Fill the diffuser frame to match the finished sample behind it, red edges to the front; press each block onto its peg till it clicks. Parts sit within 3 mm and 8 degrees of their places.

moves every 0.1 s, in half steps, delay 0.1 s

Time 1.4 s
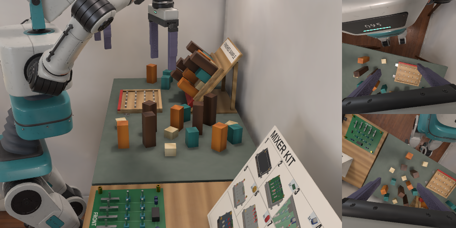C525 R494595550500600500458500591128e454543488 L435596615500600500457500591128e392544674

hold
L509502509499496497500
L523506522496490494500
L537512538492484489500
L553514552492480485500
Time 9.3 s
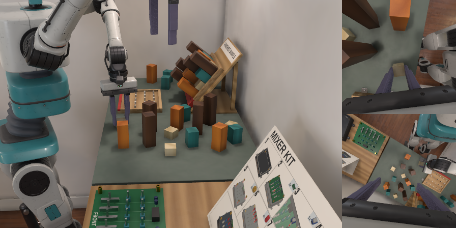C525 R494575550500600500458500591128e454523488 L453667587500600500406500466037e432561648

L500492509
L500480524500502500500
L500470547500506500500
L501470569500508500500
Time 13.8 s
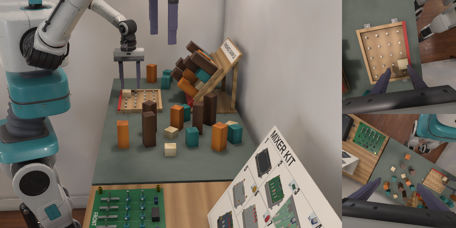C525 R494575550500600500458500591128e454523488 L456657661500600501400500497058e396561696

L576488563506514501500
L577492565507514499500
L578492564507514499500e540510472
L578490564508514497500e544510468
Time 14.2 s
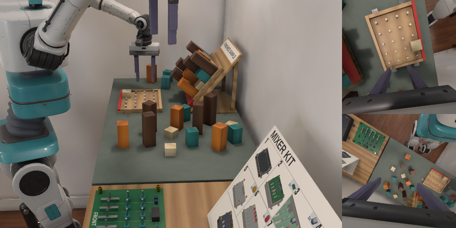C525 R494575550500600500458500591128e454523488 L473654675500600505400499508058e403563692

L576492565508514497500
L570494558508514497500
L560498551507512499500
L548500538505508498500
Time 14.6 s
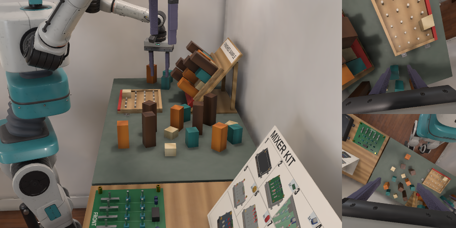C525 R494575550500600500457500591128e454523488 L488652688501600509402499518058e413567684

L532500526504506497500
L517500515
hold
hold
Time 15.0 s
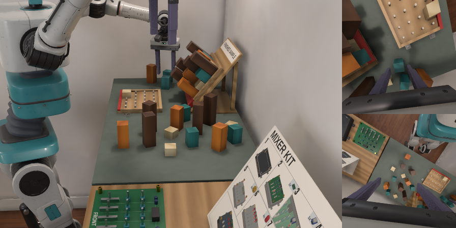C525 R494575550500600500457500591128e454523488 L494652692502599511402500522058e419571679

hold
L499518502
L498536504503498499500
L499540502
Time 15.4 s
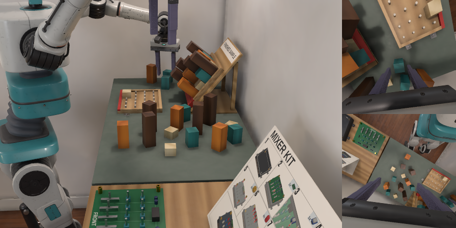C525 R494575550500600500458500591128e454523488 L494655693503599511402500521058e419572679

L500534500
L500520500
hold
hold
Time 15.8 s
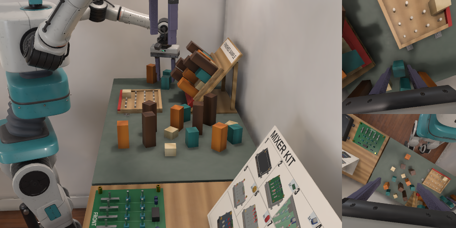C525 R494575550500600500458500591128e454523488 L494660693503599512402500521058e419575678

L500500500500500500460
L500500500500500500460
L500500500500500500460
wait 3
L500500500500500500462
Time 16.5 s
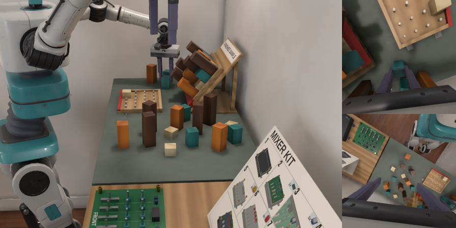C525 R494575550500600500458500591128e454523488 L494660693503599512402500521037e419575678

hold
L498498499
L486484491500498500500
L471468482500494500500
L448460469500490500500
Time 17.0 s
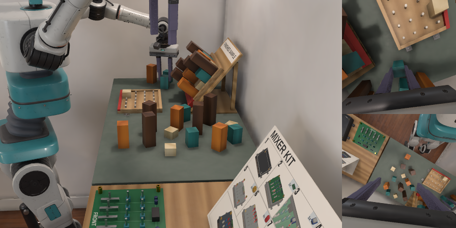C525 R494575550500600500458500591128e454523488 L491657691503599513402500519037e416571682

L428460457497486501500
L415468451497484501500e441446541
L408476447499484502500e445450532
L405482444499484502500
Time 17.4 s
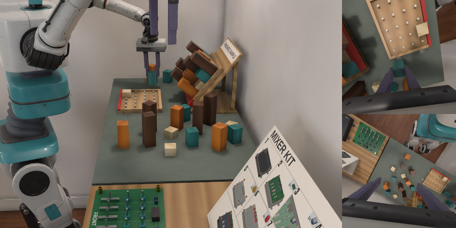C525 R494575550500600500457500591128e454523488 L476651682503599513400501509037e406562689

L407484445498482504500
L415486451498484504500
L426490456499486502500
L443494466499490502500
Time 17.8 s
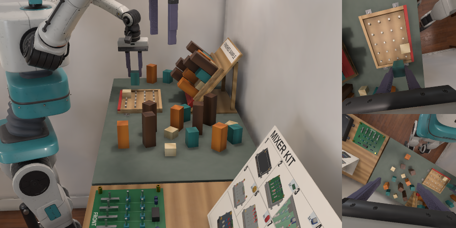C525 R494575550500600500458500591128e454523488 L457647671501599513400501498037e395555694

L462496478499492502500
L481498489e496492498
hold
L501500498499500502500
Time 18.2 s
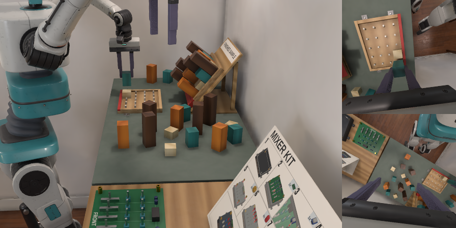C525 R494575550500600500458500591128e454523488 L450647666500599513400500493037e391553696

hold
hold
L499508502
L499518502
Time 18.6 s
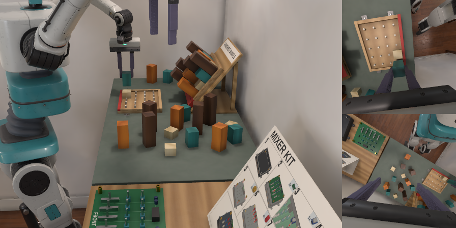C525 R494575550500600500458500591128e454523488 L450647666499599512400500493037e391553696

L499530502
L500536500
L500534500
L500530500
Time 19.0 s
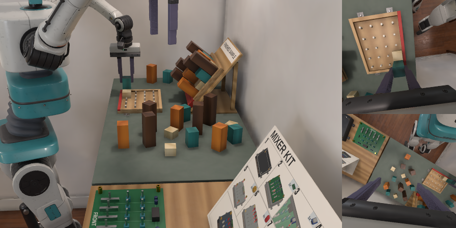C525 R494575550500600500458500591128e454523488 L450654667499599513400500493037e393556696

L500530500
L500532500
L500524500
L500520500
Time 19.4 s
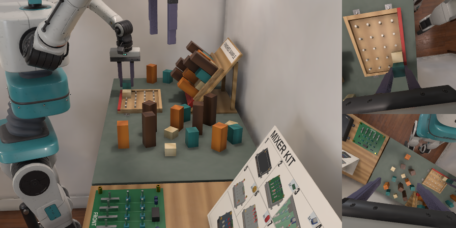C525 R493575550500600500457500590128e454523488 L450658667499599513400500493037e394558696

L500510500
L500500500
L500498500
hold
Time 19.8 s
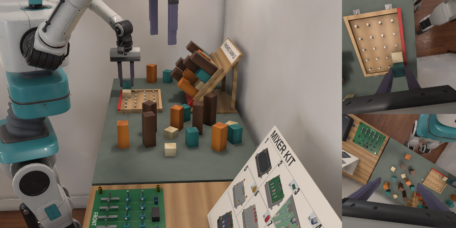C525 R494575550500600500458500591128e454523488 L450658667499599513400500493037e394558696

hold
hold
L500498500500500500521
hold
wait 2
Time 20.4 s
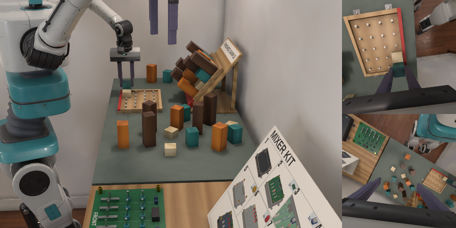C525 R494575550500600500458500591128e454523488 L450657667499599513400500493057e394558696

L500496500
L502478501e494484499
L504460506498504499500e487478500
L516452527498510499500
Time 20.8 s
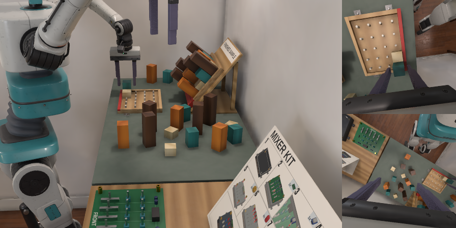C525 R494575550500600500457500591128e454523488 L450655667499599513400500493058e394557696

L528454553497518501500
L541470572495526502500
L547486584493530501500
L549494588493532501500
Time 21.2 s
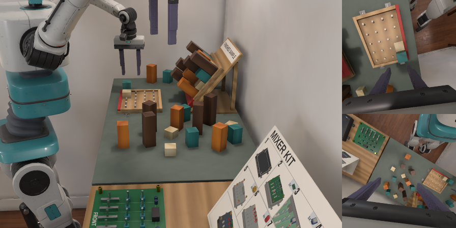C525 R494575550500600500458500591128e454523488 L456646677500600510400500506058e389556698

L548496589495532502500
L549496588496532500500
L549498588496532500500
L544498580497530501500
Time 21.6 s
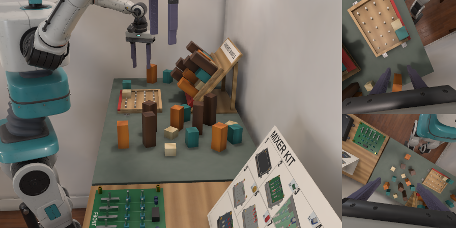C525 R494575550500600500458500591128e454523488 L467645699501600503405500532058e394563697

L538500569497526501500
L529502551497518501500
L521502534499512502500
L511502519502508501500
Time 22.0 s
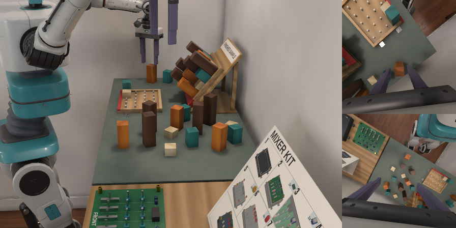C525 R494575550500600500458500591128e454523488 L474645711500600499411500546058e402567694

hold
hold
hold
L502518501
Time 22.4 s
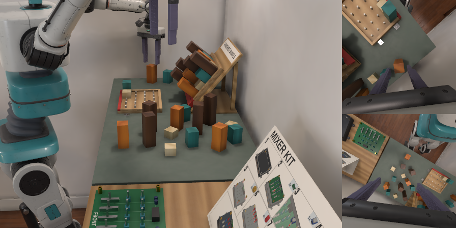C525 R494575550500600500458500591128e454523488 L475645713500600500413500550058e404568692

L500536500
L500540500
L499532502
L500520500
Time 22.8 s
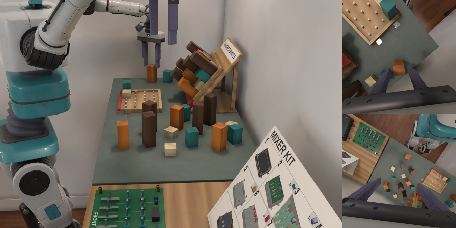C525 R494575550500600500458500591128e454523488 L475651714500600500413500549058e405571692

hold
hold
hold
L500500500500500500460
L500500500500500500460
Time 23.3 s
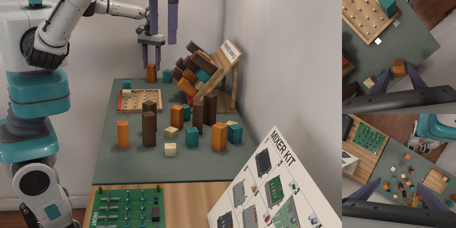C525 R494575550500600500458500591128e454523488 L475653714500600500413500549058e405572692

L500500500500500500460
L500500500500500500460
L500500500500500500490
L500500500500500500490
L497492492500498500490
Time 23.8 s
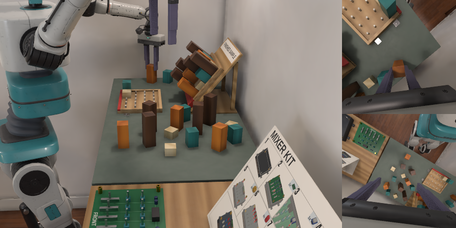C525 R494575550500600500458500591128e454523488 L475653714500600500413500549037e405572692

L491476476500492500500
L486460456500484500500e472460513
L477454432498476499500e466450515
L471454416498470499500
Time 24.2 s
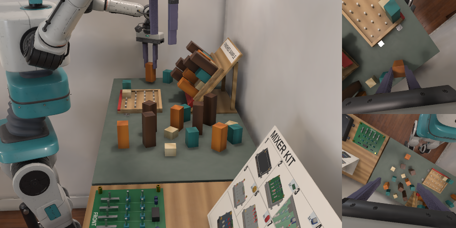C525 R494575550500600500458500591128e454523488 L473647707500600501409500542037e399565695

L468456409499466502500
L466456404499464502500
L467456402497464501500
L467462407497468501500
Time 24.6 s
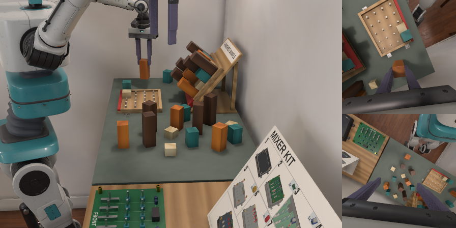C525 R494575550500600500458500591128e454523488 L467639689501600501402500521037e394558696

L470470415497470501500
L477482432499474502500e501474489
L485490448499482502500e505480489
L489496466497490501500e503490495
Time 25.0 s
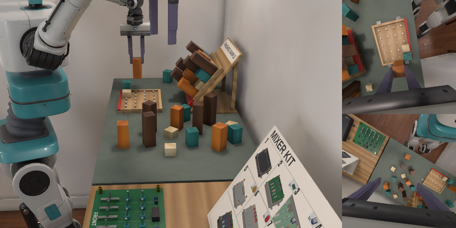C525 R494575550500600500457500591128e454523488 L461632670500600501400500496037e392550694

L495498487497496501500
L498500499
hold
hold
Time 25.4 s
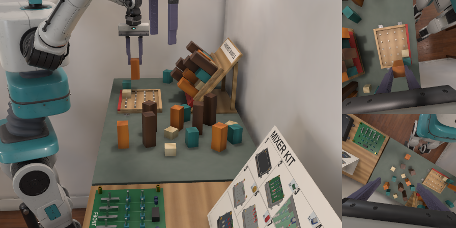C525 R494575550500600500457500591128e454523488 L460632667500600500400500493037e392550694

L500508500
L500520500
L499536502
L500548500
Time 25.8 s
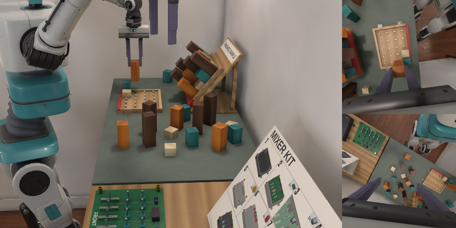C525 R494575550500600500457500591128e454523488 L460636667500600500400500493037e392552695

L500554500
L500552500
L500542500
L501530498
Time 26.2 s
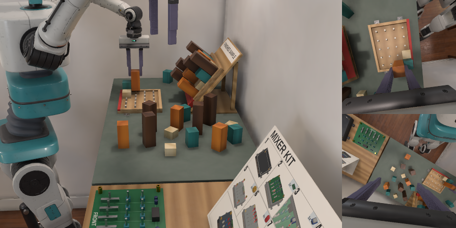C525 R494575550500600500458500591128e454523488 L460647667499600500400499493037e394557695

L501530498
L500532500
L500524500e505504498
L500520500
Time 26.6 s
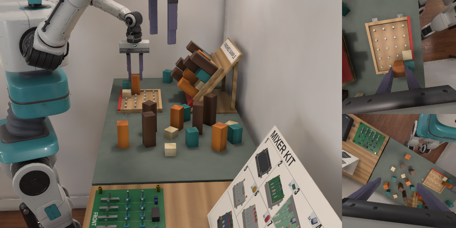C525 R493575550500600500457500591128e454523488 L460650667500600500400500493037e396558695

L500510500
L500500500
L500498500
hold
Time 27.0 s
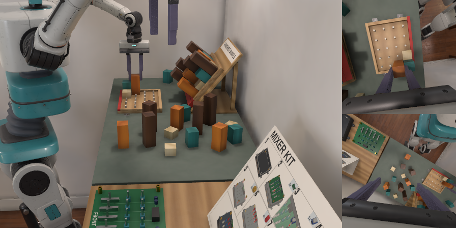C525 R494575550500600500458500591128e454523488 L460650667500600500400500493037e395557695

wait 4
L500496500
hold
hold
L500500500
hold
hold
hold
L500500500500500500521
hold
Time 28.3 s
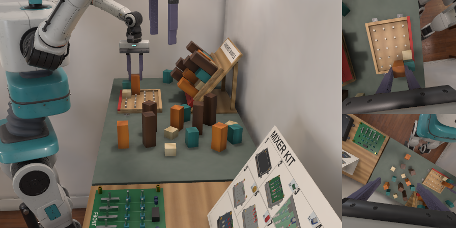C525 R494575550500600500457500591128e454523488 L460650667500600500400500493037e395557695

hold
hold
L499492502
L498468504
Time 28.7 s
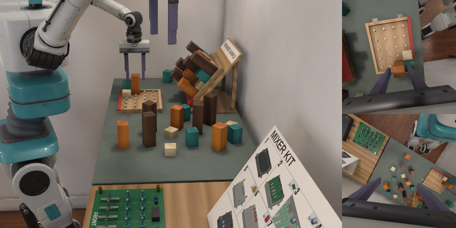C525 R494575550500600500458500591128e454523488 L460650667500600500400500493058e395557695

L492450512
L478446536
L466452562
L457468581
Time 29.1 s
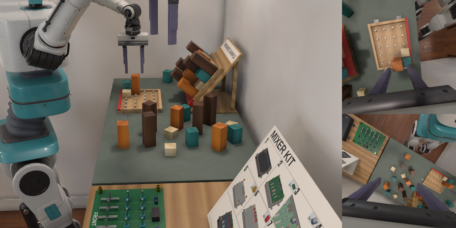C525 R494575550500600500458500591128e454523488 L458641671500600500400500493058e390554697

L450480591e428504526
L447484592502498501500e428506521
L450484591e434512517
L449486593e438516515
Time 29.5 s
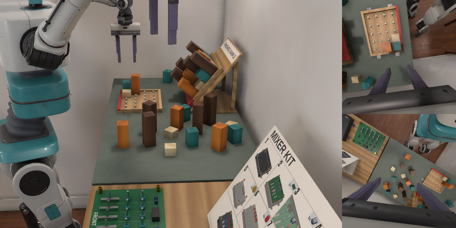C525 R494575550500600500458500591128e454523488 L447636689500600500400500493058e374555702

L451486590e440526514
L455488581e453528511
L464490567
L474492550
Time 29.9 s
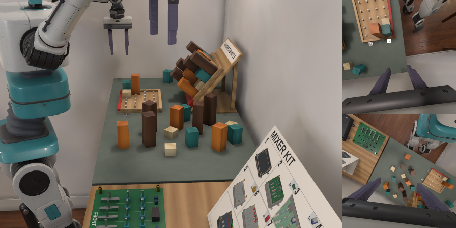C525 R494575550500600500457500591128e454523488 L435632710500600500400500493058e360561706

L483494532
L493496514
hold
L500500500
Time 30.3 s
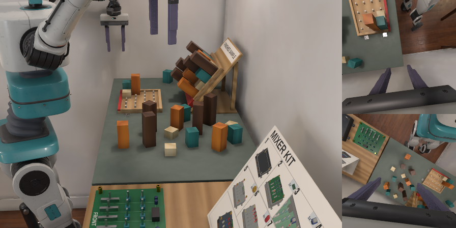C525 R494575550500600500458500591128e454523488 L432631716500600500400500493058e358562706

hold
hold
hold
L500502500
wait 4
R503500495500502500500
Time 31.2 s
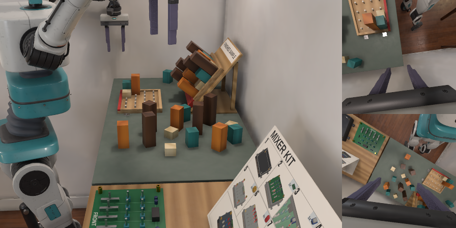C525 R494575550500600500458500591128e454523488 L432631716500600500400500493058e358562706

R505498485501508498500
R506498474501514498500
R509498462501518498500
R512498452501524498500e478504472
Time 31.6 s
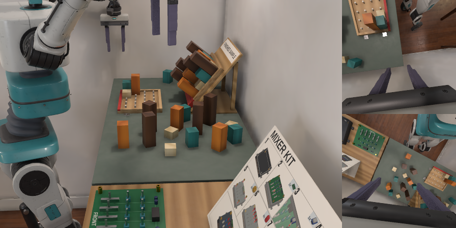C525 R495575544501600500466500594128e453524484 L432631716500600500400500493058e358562706

R510500441502530496500e472504465
R510500432502534496500e471512458
R510504423503538499500e471518453
R507512419504542500500e469524450
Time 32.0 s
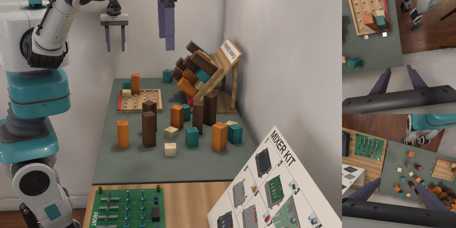C525 R498575530503600502491498600128e447527475 L432631716500600500400500493058e358562706

R504518416504546500500e468530447
R502524417506548501500e468538447
R498534420507548503500e469546448
R495544427510546507500e475552450
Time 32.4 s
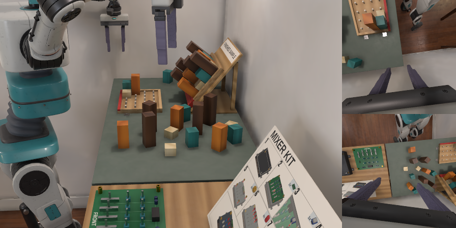C525 R498580512504600507527492596128e440536463 L432631716500600500400500493058e358562706

R492552437511546510500e480558453
R489560448510544511500
R488568464509542513500
R489572481508538515500e501568474
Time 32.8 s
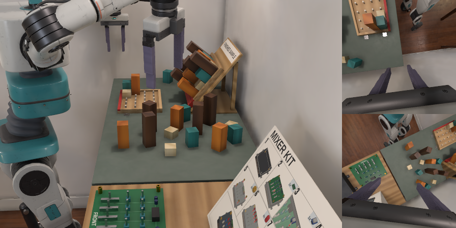C525 R496593500499599516558488581128e436551453 L432631716500600500400500493058e358562706

R490574498508532517500e509572480
R490574513506528516500e519570489
R492570527503524517500e527572495 L500500500
R495564538501522516500e538566505
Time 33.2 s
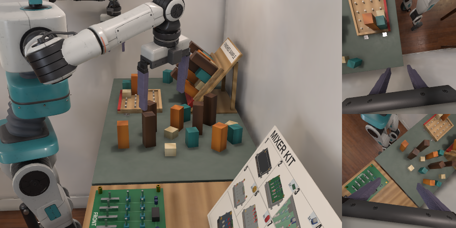C525 R495608502493597521574491566128e438562450 L432631716500600500400500493058e358562706

R500558547498518513500e542558509
R504550553496516509500
R507540556493514506500e548544520
R507534556492512503500e545530526 Le501494498
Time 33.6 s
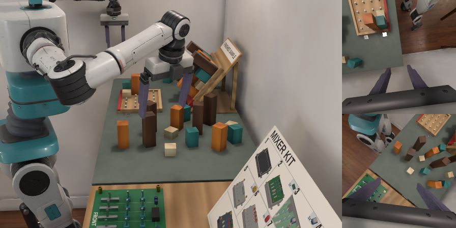C525 R495621514487597520584500554128e450578454 L432631716500600500400500493058e358562706

R507526554491510500500e545520526
R509518555488508497500e547516531
R508512553488506497500e545508532
R507508545489506495500e540500532
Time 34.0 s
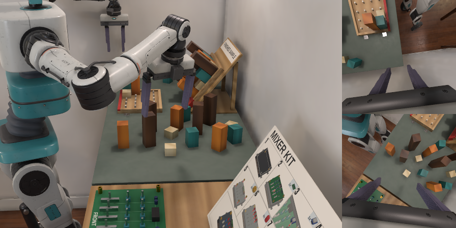C525 R497625525489599513587504549128e460581461 L432631716500600500400500493058e358561706

R508506539488506492500e534492527
R508502535489506490500e528490524
R508500530491504491500e527490526
R506498525492504494500e522488519
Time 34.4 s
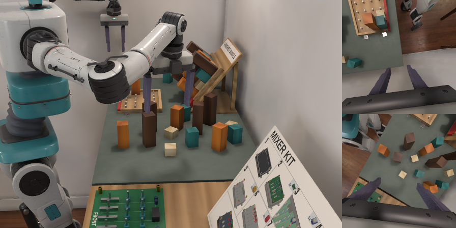C525 R498626532495600505589502545128e465580466 L432631716500600500400500493058e358561706

R507498519494504493500e516490517
R505498513494502493500e513494510
R502498510e510496511
R502498505499500497500e505496504
